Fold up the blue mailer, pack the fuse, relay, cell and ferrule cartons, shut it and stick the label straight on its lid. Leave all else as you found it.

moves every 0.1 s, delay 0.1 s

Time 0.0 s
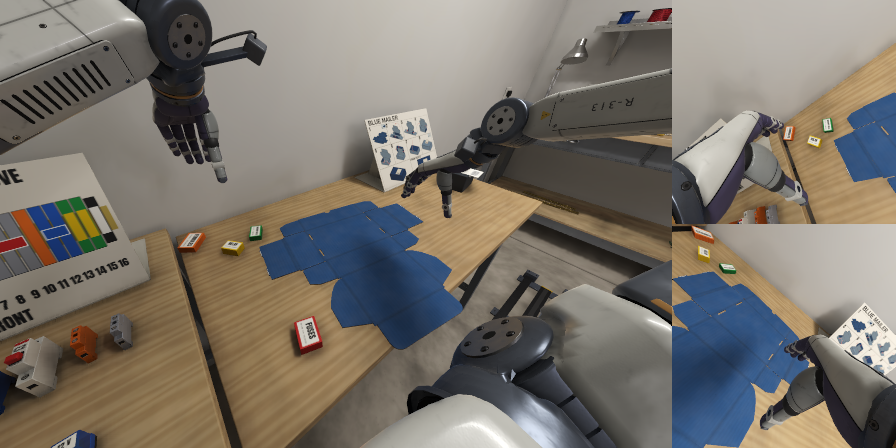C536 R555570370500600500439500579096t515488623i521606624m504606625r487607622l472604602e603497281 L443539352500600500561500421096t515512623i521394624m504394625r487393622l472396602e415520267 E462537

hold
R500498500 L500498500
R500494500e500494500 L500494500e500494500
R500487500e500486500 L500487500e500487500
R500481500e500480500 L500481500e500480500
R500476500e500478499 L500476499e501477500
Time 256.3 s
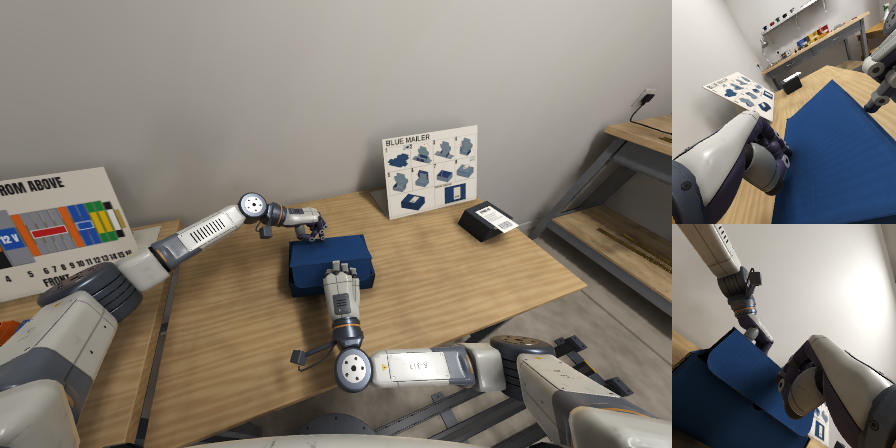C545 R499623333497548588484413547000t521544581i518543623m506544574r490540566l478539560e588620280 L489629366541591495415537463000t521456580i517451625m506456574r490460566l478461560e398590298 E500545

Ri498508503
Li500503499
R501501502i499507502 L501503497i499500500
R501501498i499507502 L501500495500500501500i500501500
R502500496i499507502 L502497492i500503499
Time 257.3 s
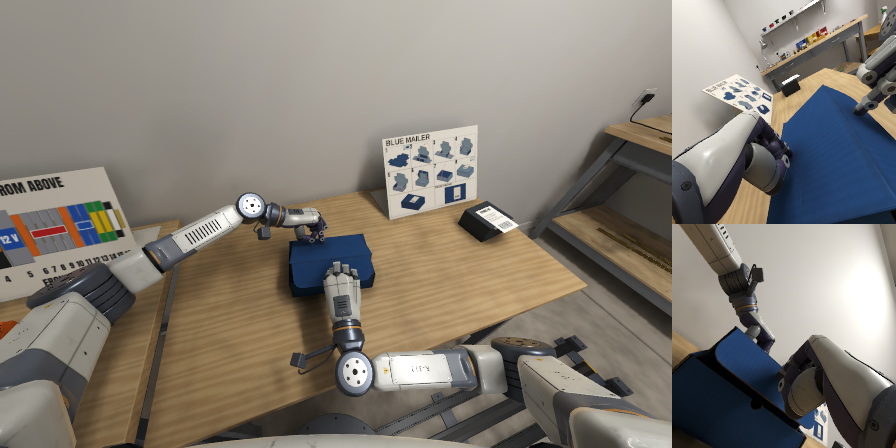C545 R499622331498548588484413547000t521544581i517551626m506544574r490540566l478539560e588620279 L489626363542591494415537463000t521456580i517453624m506456574r490460566l478461560e396589297 E500545

R499505508
R500505508
R500504508i500501501
R500503505
Ri500501500 Li500501500
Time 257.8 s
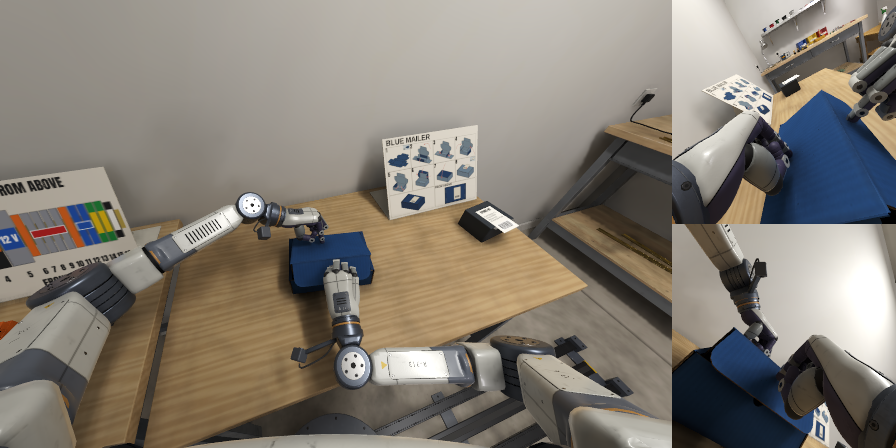C545 R499623334498548588484413547000t521544581i517549625m506544574r490540566l478539560e588620279 L490626363542591494415537463000t521456580i517453624m506456574r490460566l478461560e396589297 E500545

Ri499501500
Li499500500
hold
R500500501i499504501 L500499506499502499500
R500497502500499500500 L499496521497506496500i499499500
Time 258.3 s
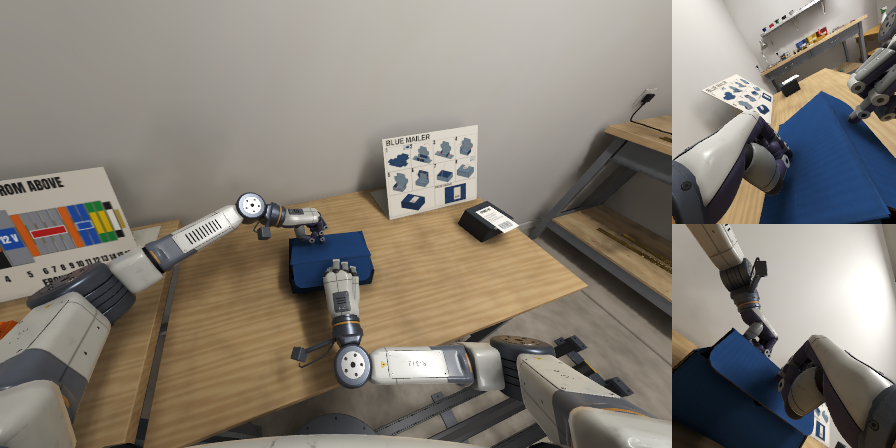C545 R499623334498548588484413547000t521544580i517547624m506544574r490540566l478539560e588620279 L490626363542591494415537463000t521456580i517453624m506456574r490460566l478461560e396589297 E500545

R501494503i499504501 L499497535495508494500i500499500e535500524
R501492504i499505501 L500505539495508494500
R501491504 L501512536496507496500
R500490504 L502520526497507497500i500498501
R499489505501500501500e500496507 L502526514498506497500
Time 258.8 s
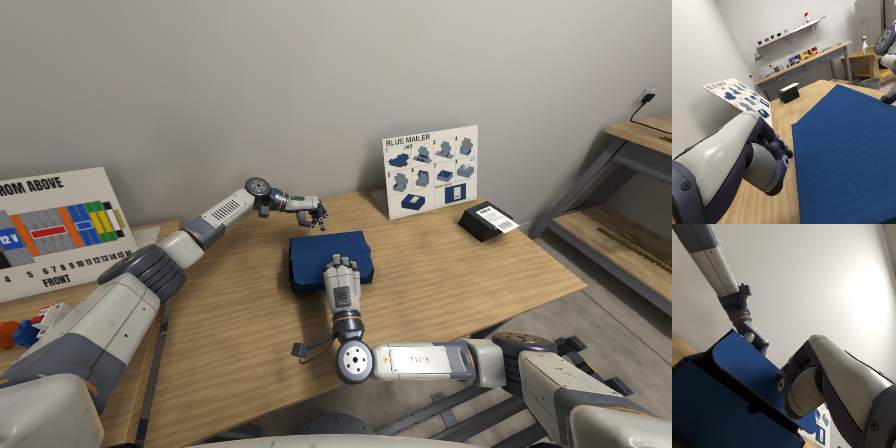C545 R499620335497548588484413547000t521544580i517548625m506544574r490540566l478539560e589619280 L490628378548586481414542472000t521456580i518454624m506456574r490460566l478461560e414589307 E500545

R499493504i499505501 L503525502498503498500
R500498503 L503515495499501499500
R499503503501500500500 L502506492
R499506505502500500500 L500502494
R499507507 L500501496
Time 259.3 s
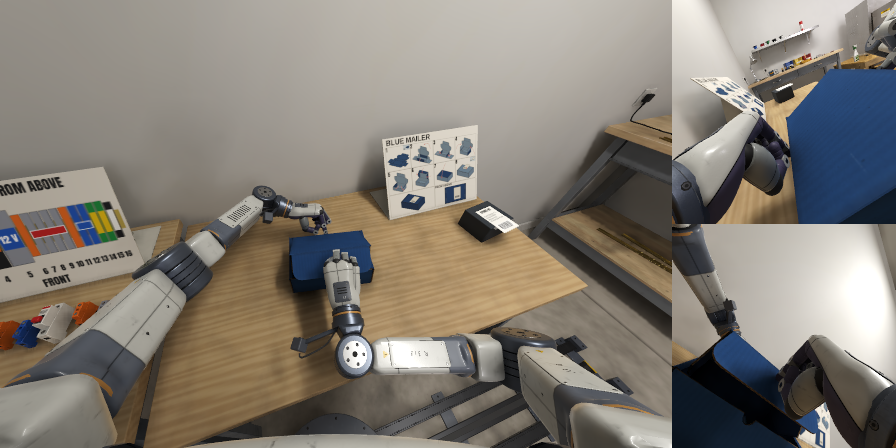C545 R499617337497546589485412545000t521544580i517548624m506544574r490540566l478539560e589618282 L491636378550584478414544475000t521456580i517451625m506456574r490460566l478461560e425591311 E500545

R499507509i499506502
R499505508500500500500i499505502 L501501497
Li500502499
hold
R500503504i499505501
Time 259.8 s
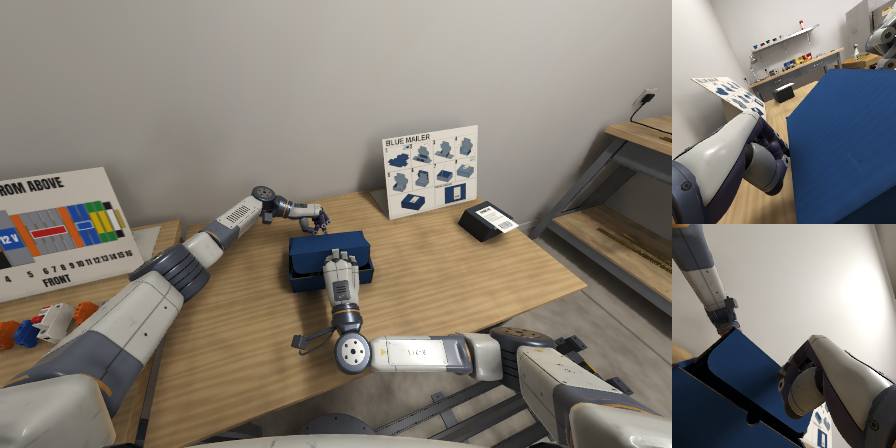C545 R499619339496545589485411544000t521544581i517549625m506544574r490540566l478539560e588618282 L491636378550584478414544475000t521456580i517451625m506456574r490460566l478461560e423592310 E500545

Li500501500
Ri498507502
R500505503i498509503
R501511501498500500500i499502501 Li500502499
R501516499497500499500i500498499 Li500503499
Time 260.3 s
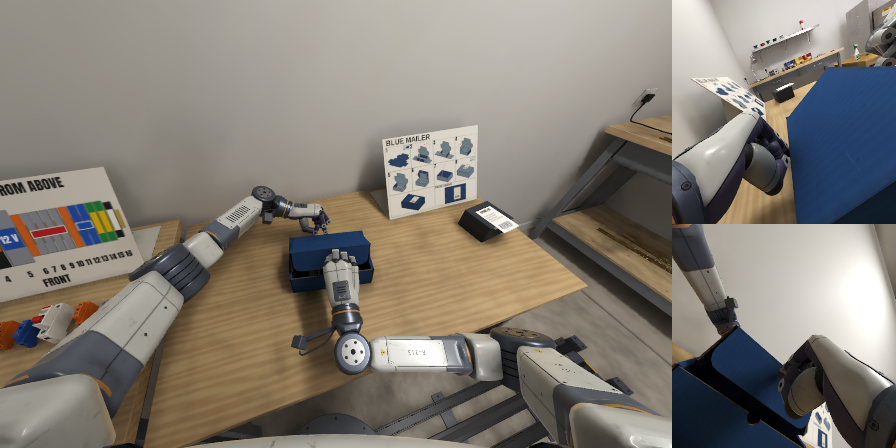C545 R499619339496545589485411544000t521544581i516555627m506544574r490540566l478539560e588618282 L491636378550584478414544475000t521456580i517451625m506456574r490460566l478461560e424592310 E500545

R501519499496501498500i501495499
R501520499495501498500i499500500e499502498
R500520498494500498500i500499500 Li500502499
R500517499494500498500
R500510500i499502501
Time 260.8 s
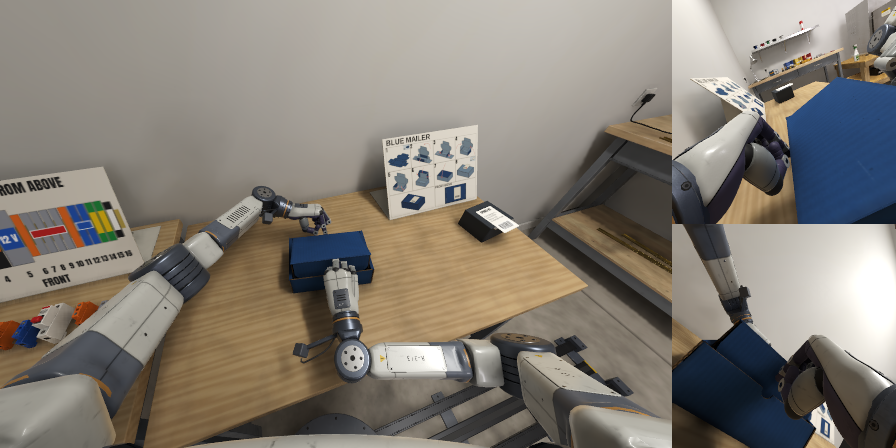C545 R499628337497552585483416551000t521544581i517546624m506544574r490540566l478539560e588619280 L492636377550584478414544475000t521456580i517453624m506456574r490460566l478461560e424592310 E500545

Ri499504501
hold
R500501501
L499500499i500499500
L493488498
Ri499505502 L485473497500499501500i499500500
L486470491502495503500i500499500e458492488
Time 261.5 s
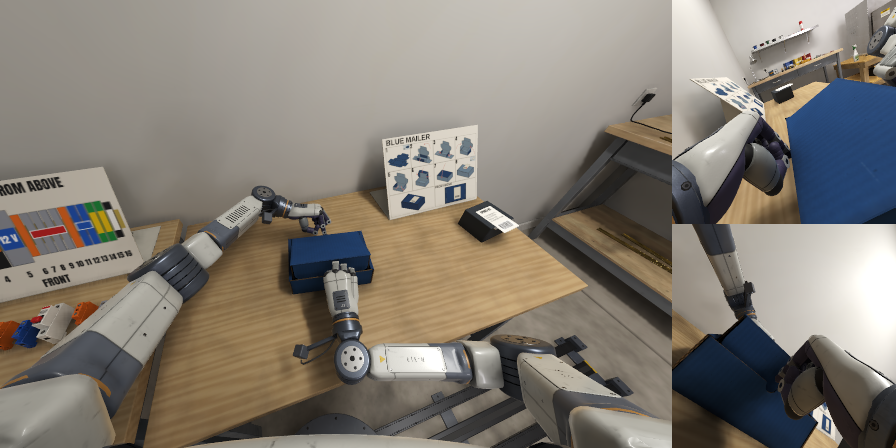C545 R499630336498554584483417553000t521544580i518545624m506544574r490540566l478539560e588620279 L491634377550584477414544475000t521456580i517454624m506456574r490460566l478461560e422591309 E500545

Ri499506502 L495477482504490506500
L503484475505488508500i500498500
L507486468506488508500i499498501
Ri498507502m500500501 L513487457506488508500i500499500
L511490453505489506500i500498501e461479480
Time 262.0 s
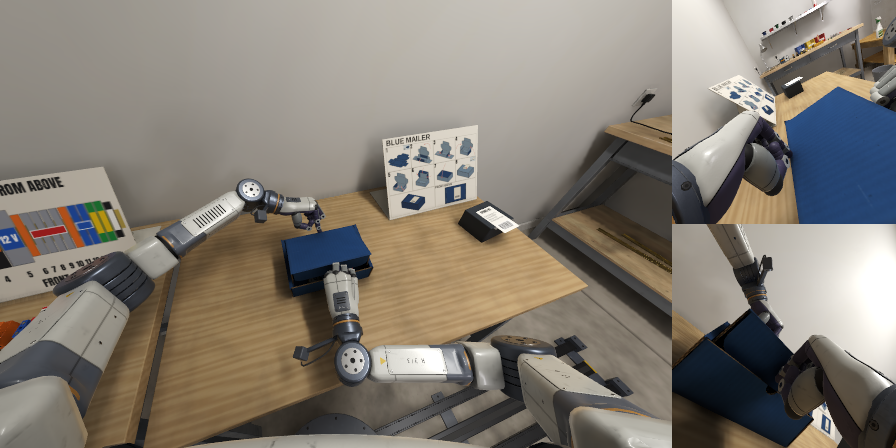C545 R499630336498553584483417552000t521544581i517549625m506544574r490540566l478539560e589620279 L488624369542590491414537465000t521456580i517454624m506456574r490460566l478461560e400587301 E500545

Ri500499500 L511494450503494502500i500498501
R500499500497500499500 L509506456i500499500
R501498500491499497500 L507518472i501504499
R505497497488496497500i499506502 L504524486i501507498
R512495493487493497500i500501500 L503525491i501509497
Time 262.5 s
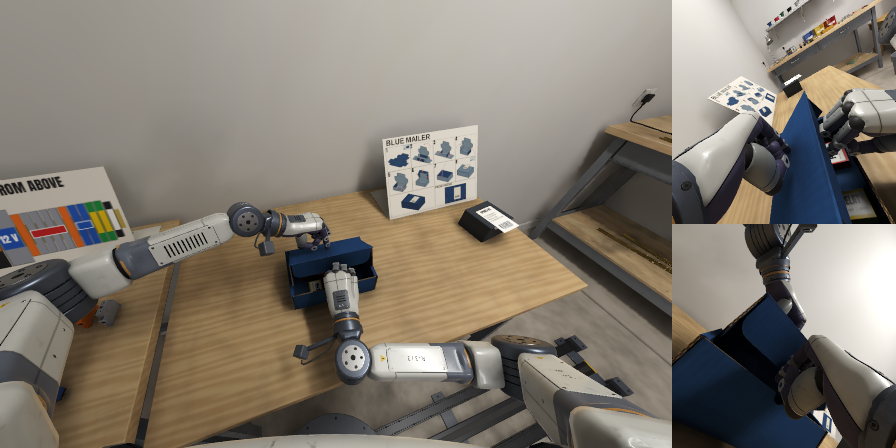C545 R499631336498556583481418555000t521544580i518546624m506543573r490540566l478539560e589620280 L492620351539592502417536458000t521456580i516445627m506456574r490460566l478461560e387581293 E500545

R522490493486490498500i500499500m500503503e537476502 L503528490
R532485499485489499500m500504505e549463503 L504531490i502510497
R540482508484489500500i500499500e556452501 L504533490i502513496
R545482514483489499500i499503501m500502502e558443497 L503526495i502514496
R547478518485492499500i499506503m500500499e553439493 L500521495498501502500i502513496
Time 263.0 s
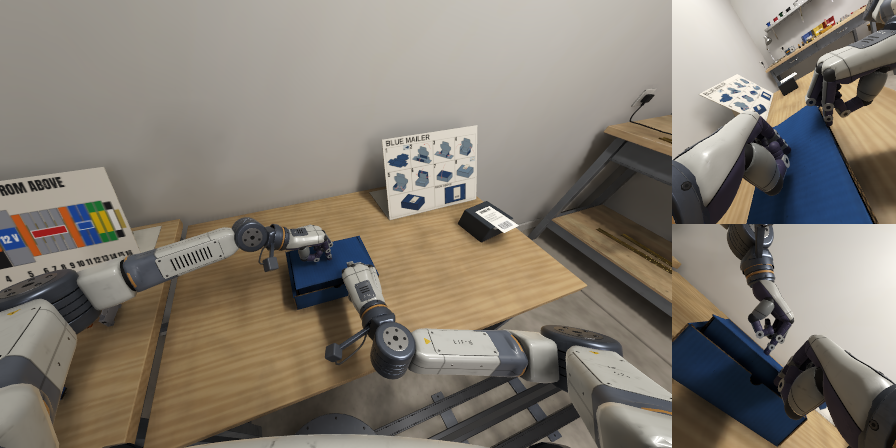C545 R511628333489576564468437570000t521544580i519539621m506544575r490540566l478539560e608606279 L493629348540592502417537458000t521456580i516445626m506456574r490460566l478461560e387585291 E500545

R548479521486497501500i499504502m500499499e544443488 Li502511496
R542482523489500502500 L497511496i502512496
R530489520493502501500 L491497498498502502500i502513496
R520493516496503501500i500501500 L480486503499502499500
R516494513498503501500 L463481511501502496500i503514495
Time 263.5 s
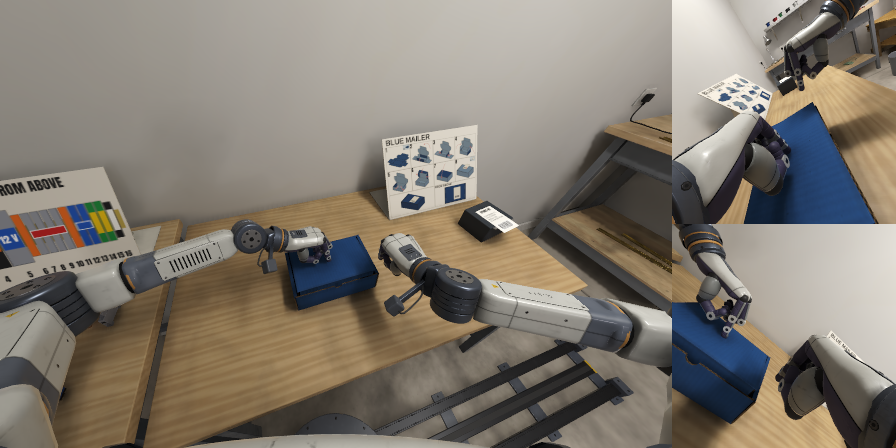C545 R532619342484588546464452580000t521544581i517547624m506544575r490540566l478539560e628581274 L492629346540592501417536458000t521456580i517449626m506456574r490460566l478461560e386585290 E500545

R516493513499503501500 L454483514502502495500i500502499
R518494513498503500500i500502501 L452485515503502494500i499496501e484499479
R518495514497503500500i500502501 L453486516503502493500i499497501e487499482
R518495514498503501500 L453487516503502493500
R514496511499502501500 L463490512503502495500
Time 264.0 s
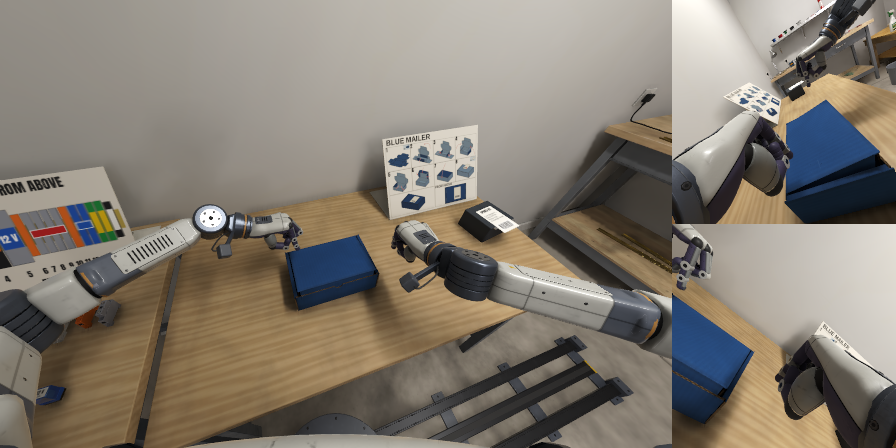C545 R541616349486589543469455584000t521544580i518547624m506544575r490540566l478539560e631576272 L471620353548588503419546463000t521456580i518455623m506456574r490460566l478461560e378584280 E500545

L482495505i499498501
hold
hold
Li500498501
hold
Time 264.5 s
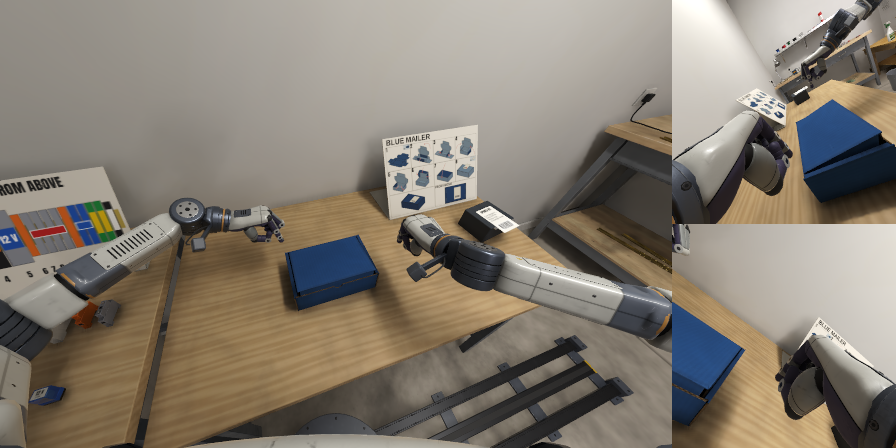C545 R545614351486589542471455585000t521544581i518548625m506544575r490540566l478539560e632574271 L461617356552585504421550465000t521456580i517453624m506456574r490460566l478461560e377585277 E500545

L500500500
hold
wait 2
L518503487498493503500
L535506475496486505500
L537504473497486504500
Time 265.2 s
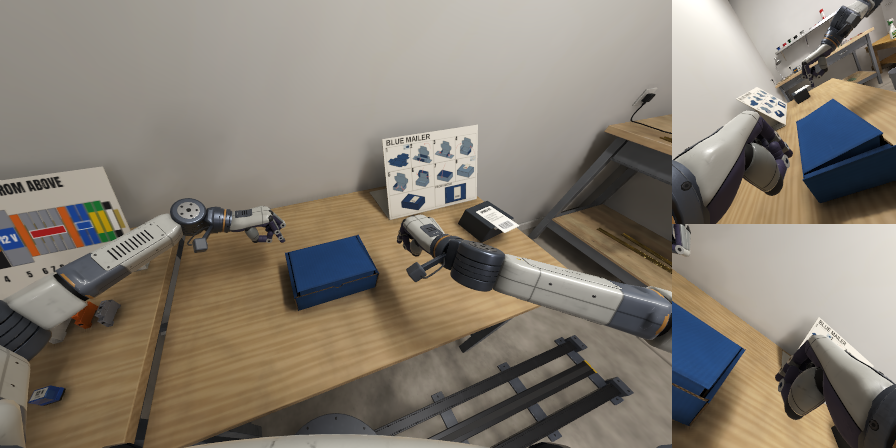C545 R545615351486590542471455585000t521544581i518548625m506544575r490540566l478539560e632574271 L464618354550586505421548462000t521456580i518452624m506456574r490460566l478461560e376584277 E500545

L528501479498489503500e495478505
L523502483498491503500e498477510
L521503485498492503500
L523503483497492502500
L524503483497491502500e509522502
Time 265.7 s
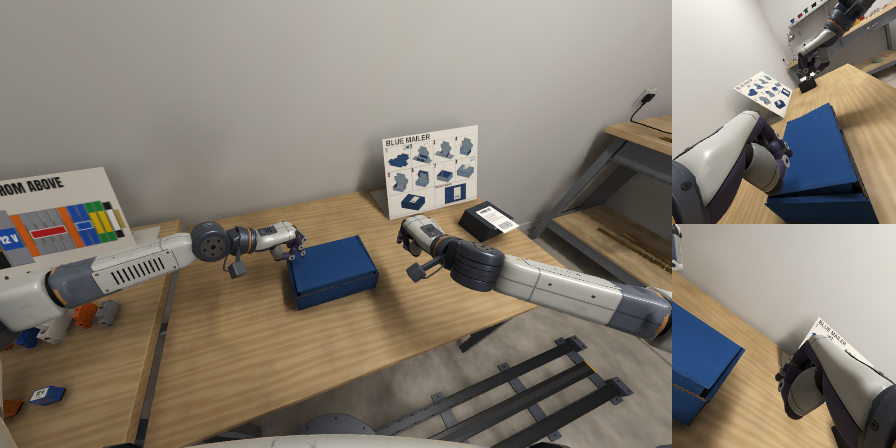C545 R545615351486590542471455585000t521544581i518548625m506544575r490540566l478539560e632574271 L479620344543590510427541445000t521456580i518452624m506456574r490460566l478461560e374575279 E500545

L524504483498490503500e514536499
L524504485498490503500e517538500
L527505487499492503500
L530508490499494502500
L526511493499496501500
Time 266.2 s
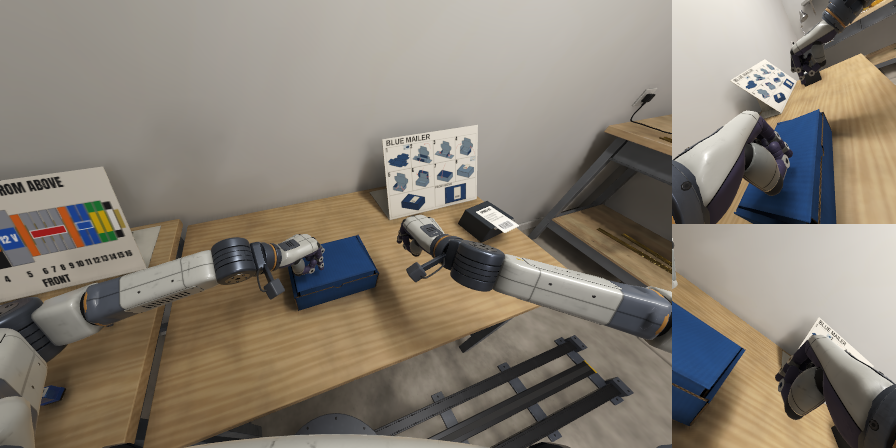C545 R545615351486589542471455585000t521544581i518548625m506544575r490540566l478539560e632574271 L491622335537592513435535433000t521456580i518452624m506456574r490460566l478461560e381590281 E500545

L517513497
L507514499
L502513500
L500509499
L500505500
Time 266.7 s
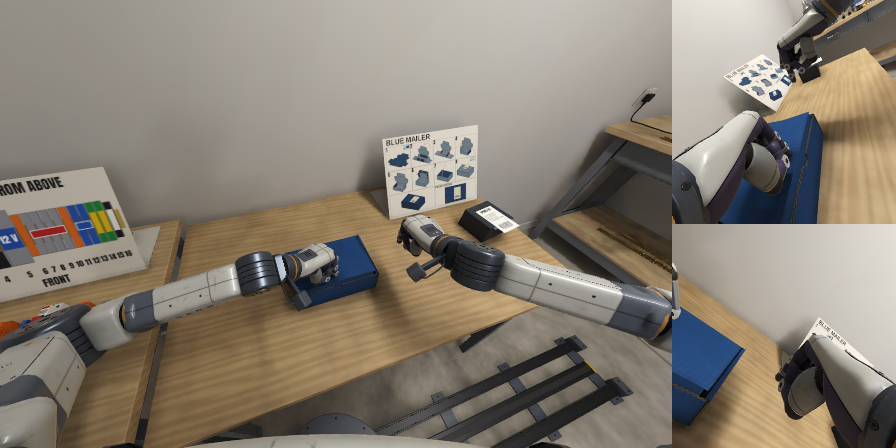C545 R545615351486589542471455585000t521544581i518548625m506544575r490540566l478539560e632574271 L499628334536592513437534430000t521456580i518453624m506456574r490460566l478461560e389598282 E500545

hold
hold
Li499499500
L500503500
L500509500
L499512500i499498501
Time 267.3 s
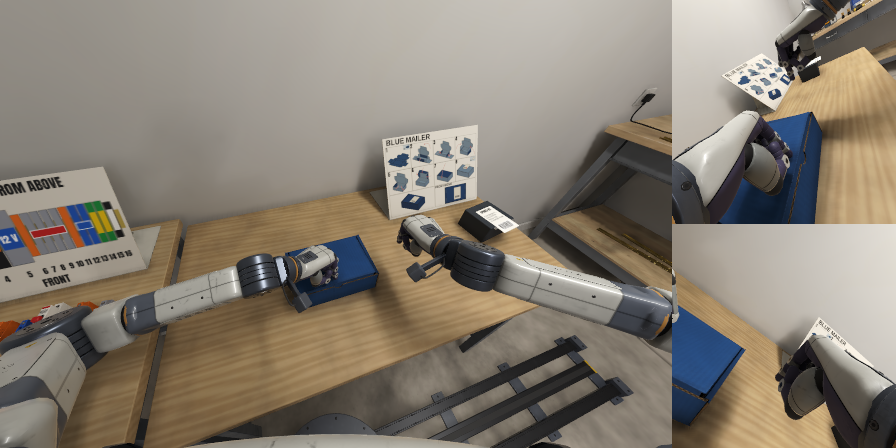C545 R545615351486589542471455585000t521544581i518548625m506544575r490540566l478539560e632574271 L499629333536593513437534430000t521456580i517453624m506456574r490460566l478461560e389599282 E500545

L499511500i499497501
L500507501
L500506501
R500501501499500500500
hold
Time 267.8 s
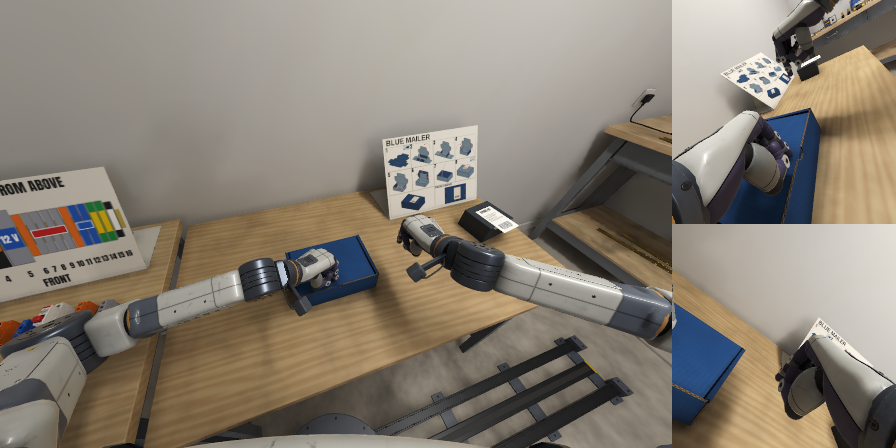C545 R545615352486589542471455584000t521544581i518548625m506544575r490540566l478539560e632574271 L499632334536592514437535430000t521456580i517452624m506456574r490460566l478461560e389600281 E500545

hold
hold
L499493501
L495481501
L483475503502501499500
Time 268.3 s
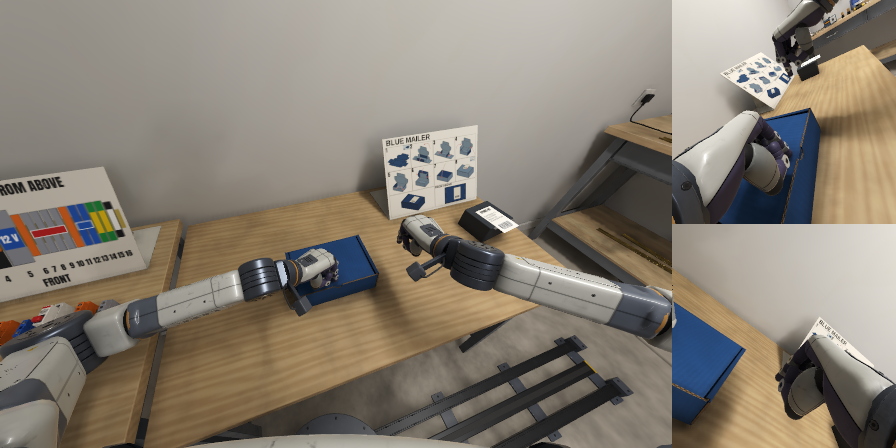C545 R545615351486590542471456585000t521544581i518548625m506544575r490540566l478539560e632574271 L499632334535593513437534430000t521456580i517451625m506456574r490460566l478461560e389600281 E500545

L469479502503501498500i500501500
R500499499 L458483503503502497500
L453485504503502496500e464460474
L451486505504502496500e466456472
L454487504504502496500e472457473
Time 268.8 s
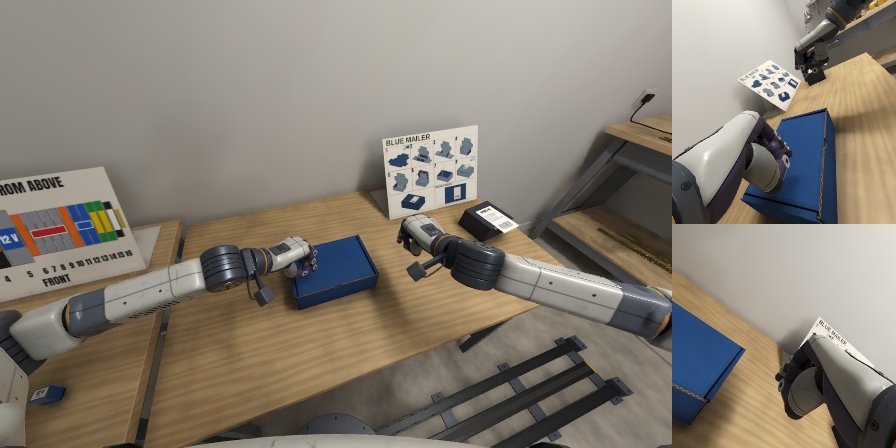C545 R545615351486590542471456585000t521544581i518548625m506544575r490540566l478539560e632574271 L485622335538591516437539433000t521456580i517452624m506456574r490460566l478461560e375586274 E500545

L471491502
L489496501
hold
hold
hold
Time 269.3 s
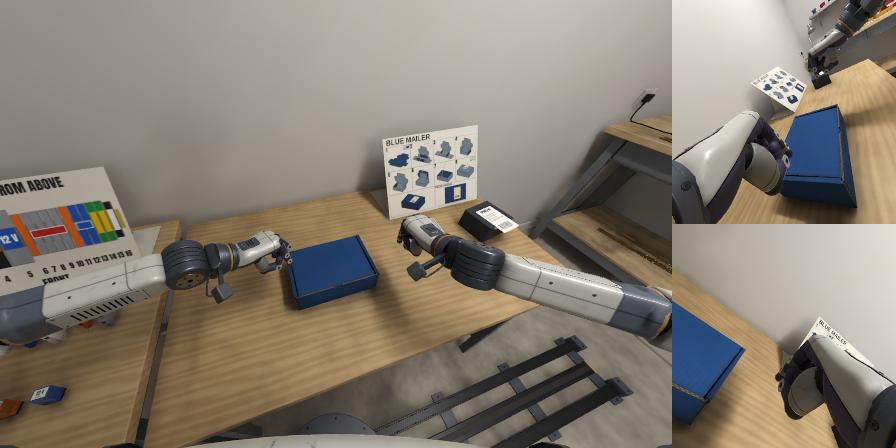C545 R545615351486590542471456585000t521544581i518548625m506544575r490540566l478539560e632574271 L470618336543588519438544436000t521456580i517453624m506456574r490460566l478461560e367574266 E500545

Rt500500502i499503501
Rt499498517i499517504m499501511
Rt496481538i501532505m498514535
Rt495458540i502547500m499537546l501500500
Rt495448524i505540497m501557536
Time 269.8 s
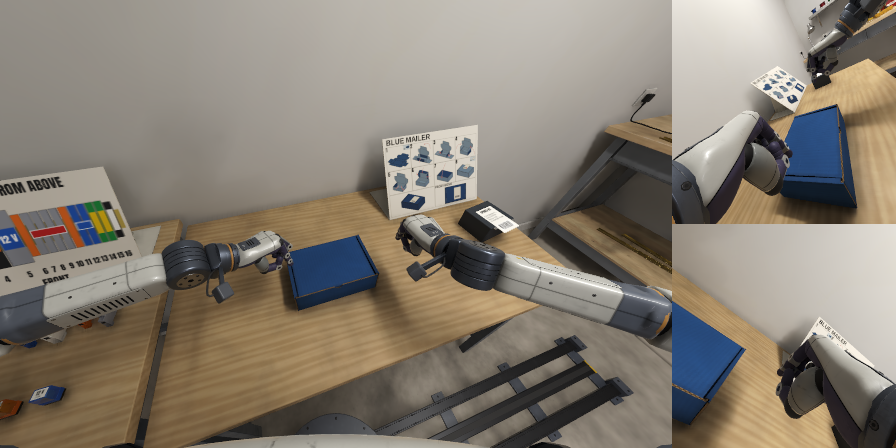C545 R545615351486590542471456585000t520541600i517564628m505545590r490540566l478539560e632574271 L470618336543588519437544436000t521456580i517453624m506456574r490460566l478461560e367574266 E500545

Rt498464506i506527495m502542516
Rt499483498m501526502
Rt500494498i502504499m500511499
Rm500507499
B500499500
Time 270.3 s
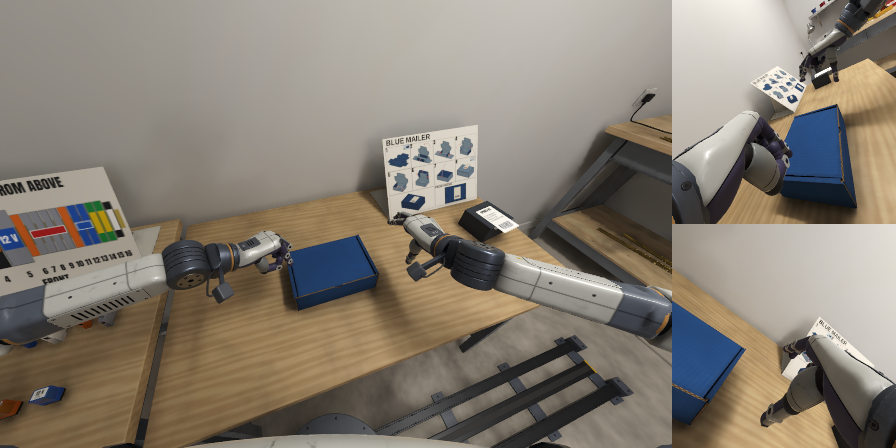C545 R545615351486590542471456585096t515490624i524606624m506603626r490540566l478539560e632574271 L471618336543588519437544436000t521456580i517453624m506456574r490460566l478461560e367574266 E500545

B502493500
L500500500 B506482500
B510469500
B514458500
B516450500
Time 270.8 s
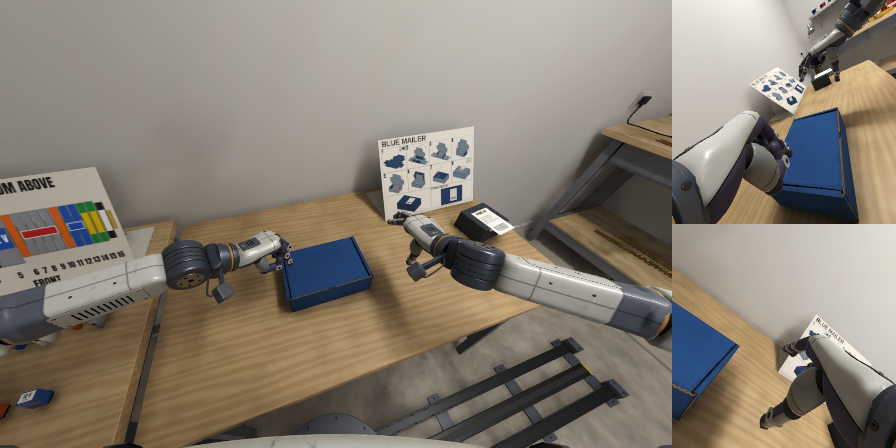C545 R545614351486590542471456585096t515488623i524606624m506606625r490540566l478539560e634574271 L471618336543588519438544436000t521456580i517453624m506456574r490460566l478461560e369574266 E500545

B518444500
B519440500
B519440500
B519444500
B517448500
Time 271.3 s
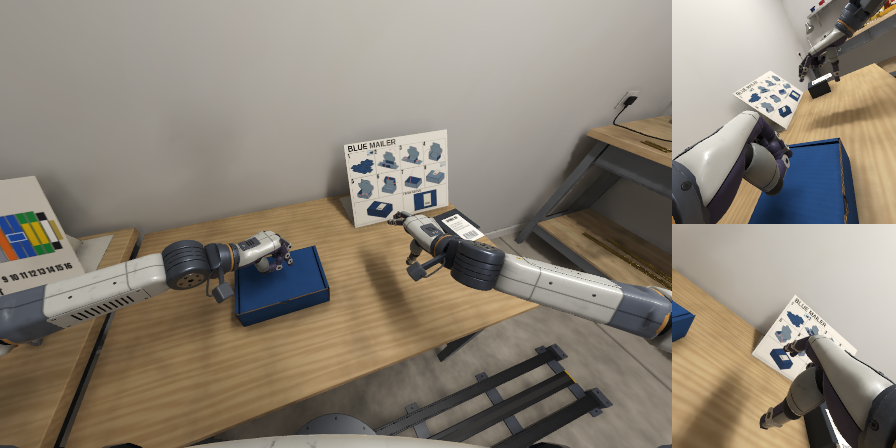C545 R545615351486590542471456585096t515488623i524606624m506606625r490540566l478539560e632574271 L470618336543588519437544436000t521456580i517453624m506456574r490460566l478461560e367574266 E500545

B514456500
B511466500
B507477500
B503489500
hold
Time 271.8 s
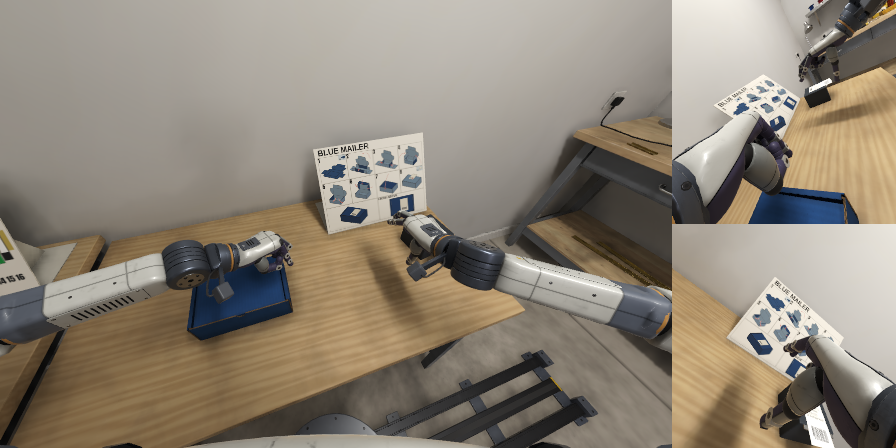C545 R544615351485590542471456585096t515488623i524606624m506606625r490540566l478539560e631574271 L470618336542589519437544436000t521456580i517453624m506456574r490460566l478461560e366574266 E500545

hold
hold
hold
hold
hold
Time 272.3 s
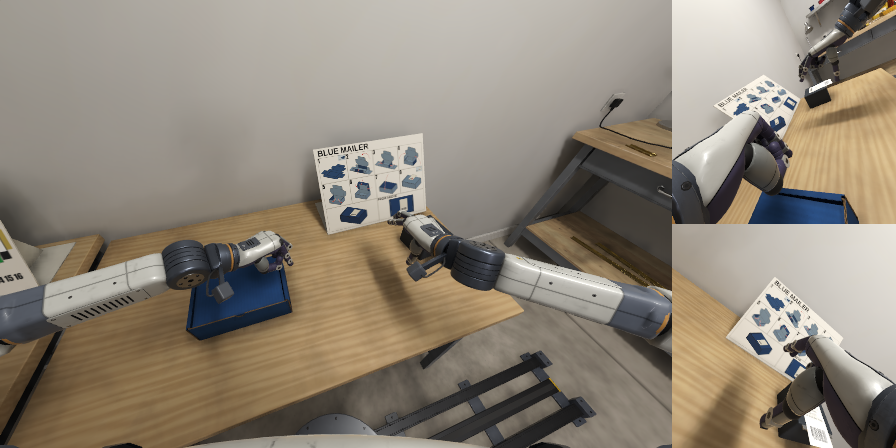C545 R545615351486590542471456585096t515488623i524606624m506606625r490540566l478539560e633574271 L471618336543588519437544436000t521456580i517453624m506456574r490460566l478461560e367574266 E500545

hold
hold
hold
Le501509496
Le503519492
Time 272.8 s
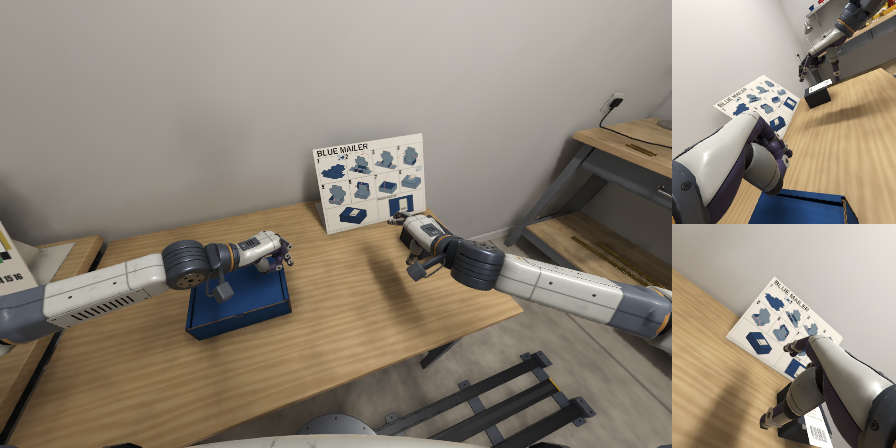C545 R545615351486590542471456585096t515488623i524606624m506606625r490540566l478539560e632574271 L470618336543588519437544436000t521456580i517453624m506456574r490460566l478461560e367574266 E500545

Le504522491
Le505522491
Le506522491
Le507524491
Le509526490
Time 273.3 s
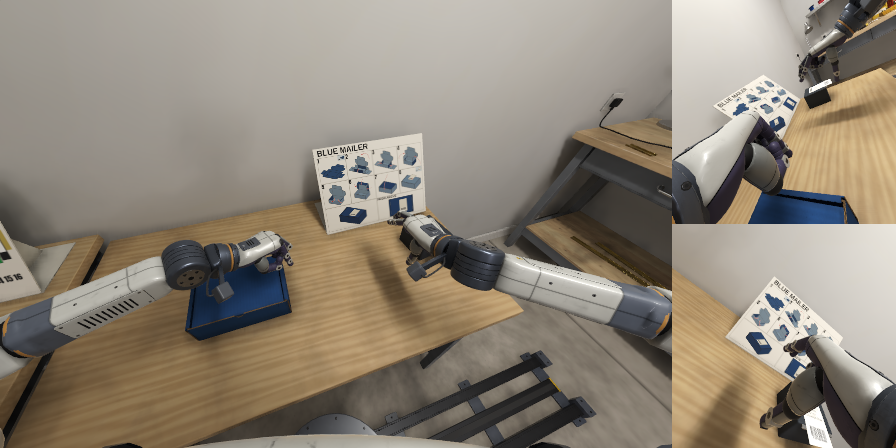C545 R545615351486590542471456585096t515488623i524606624m506606625r490540566l478539560e632574271 L470618336543588519437544436000t521456580i517453624m506456574r490460566l478461560e369584262 E500545

Le511528490
Le514530489
Le517533489
Le520533489
Le524534489
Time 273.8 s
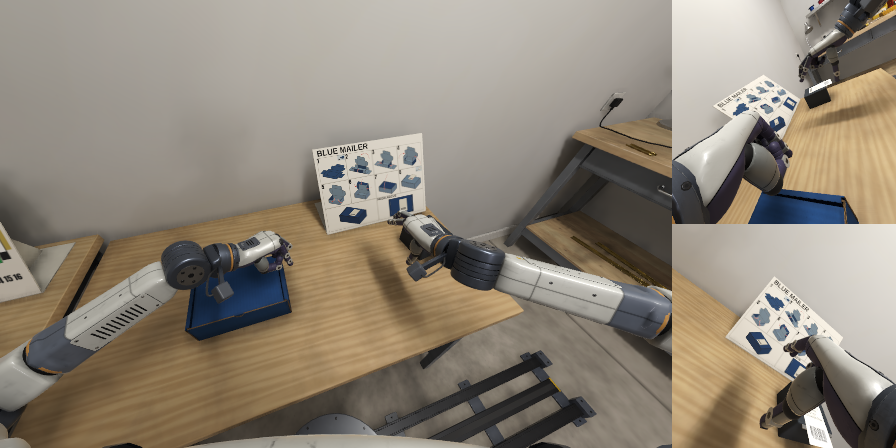C545 R545615351486590542471456585096t515488623i524606624m506606625r490540566l478539560e632574271 L470618336543588519437544436000t521456580i517453624m506456574r490460566l478461560e376599256 E500545

Le520527492
hold
hold
hold
hold
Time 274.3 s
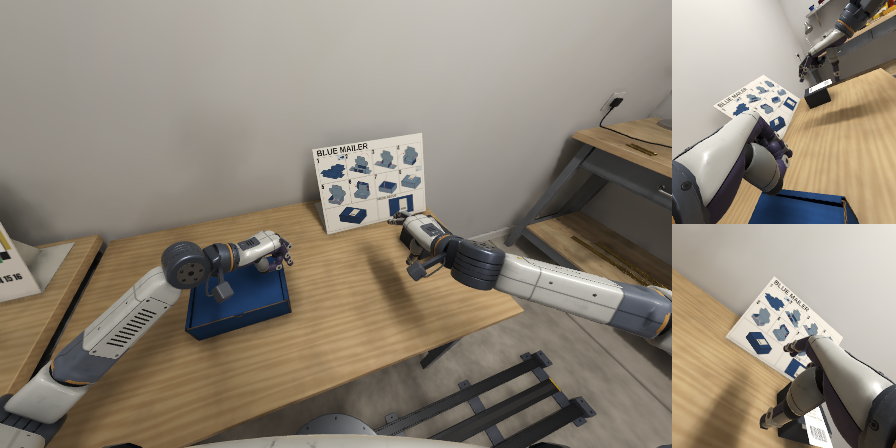C545 R545614351486590542471456585096t515488623i524606624m506606625r490540566l478539560e632574271 L470617336543588519437544436000t521456580i517453624m506456574r490460566l478461560e383609253 E500545

hold
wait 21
R518498503508501502500t500504501i500498501m500497500
R537496506516502505500t500517501i500488501m500488500
R546497505519503506500m500488500
R544498504519502506500t499513500i500488500m500488500
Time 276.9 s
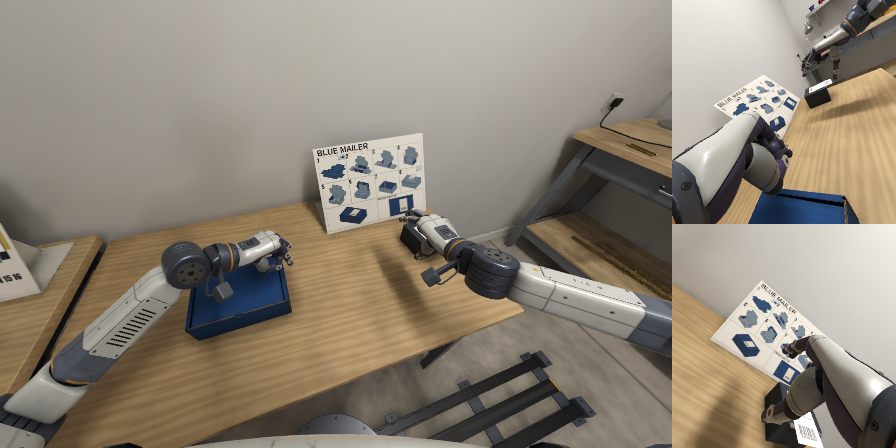C545 R552613353484584551474446580092t516494624i523601626m506602625r490540566l478539560e636573263 L471618336543588519437544436000t521456580i517453624m506456574r490460566l478461560e383609253 E500545

R542503504518502505500t499514500i500489500m500488500
R541510503516502505500t500515500i500488500m500488500
R541516501515502505500t500514500i500489500m500488500
R540520500515502504500t500504500i500489500m500488500
R537523499515502504500t500502500i500490500m500490500
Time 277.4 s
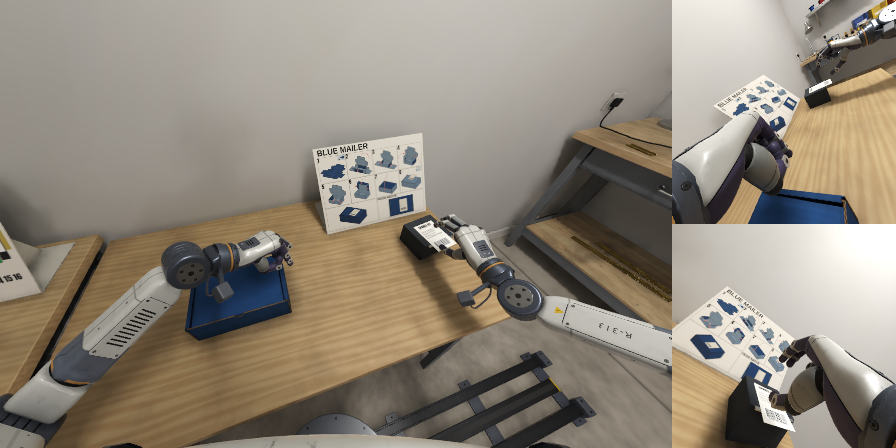C545 R576617356479561576484421559045t515520624i523580626m506580625r490540566l478539560e639571249 L470617336543588519437544436000t521456580i517453624m506456574r490460566l478461560e383609253 E500545

R530525499514501504500t500501500i500495500m500495500
R521526499509500503500t500502500i500497500m500497500
R513526499504500501500t500501500i500498500
R506526500t501510499i500493499m500494499r500500498l501501498
R502525500t500503500i500498500m500498500r500500499l500501499
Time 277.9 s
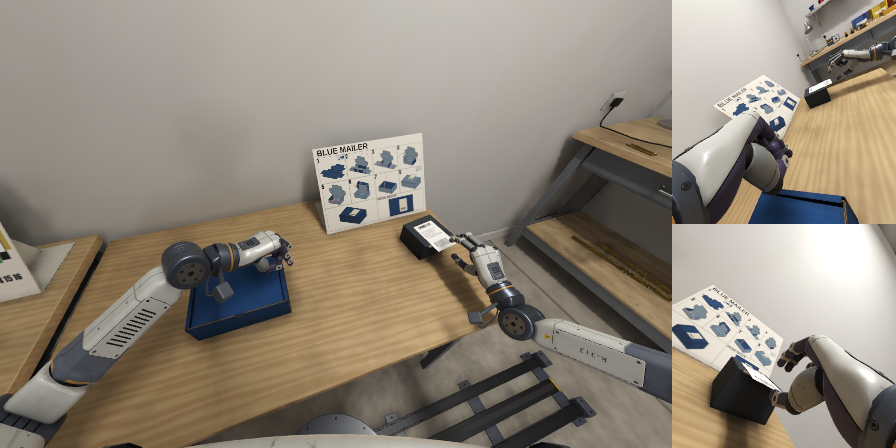C545 R588629355478547586488412545035t515521624i523571626m506571625r490540566l478539560e637579248 L470617336543588519437544436000t521456580i517453624m506456574r490460566l478461560e383609253 E500545

R500517500t500499500i500501500m500501500
R500507500r500500501l500500501
Rt500498500
hold
hold
hold
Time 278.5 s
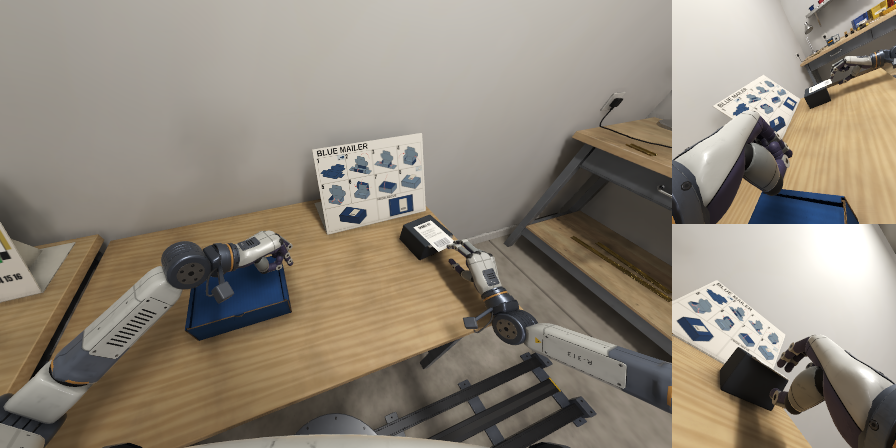C545 R589635355478547585488412546034t515522624i523571625m506571625r490540566l478539560e635584249 L470617336543588519437544436000t521456580i517453624m506456574r490460566l478461560e383609253 E500545

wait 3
R497499508t500505500i500495500m500495500
R494499517
R493499522i500495500m500495500
R494499520t500503500i500495500m500495500
R496499512t500503500i500495500m500495500
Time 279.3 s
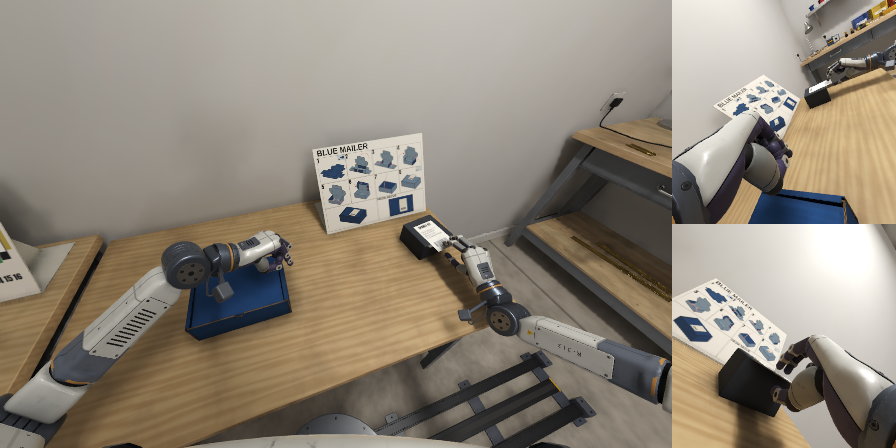C545 R587635361478547586488412545024t515527624i523566625m506566625r490540566l478539560e634587252 L470618336543588519437544436000t521456580i517453624m506456574r490460566l478461560e383609253 E500545

Rt500503500i500495500m500495500
Rt500504500i500495500m500495500
Ri500495500m500495500
Rt500504500i500495500m500495500
Rt500504500m500495500
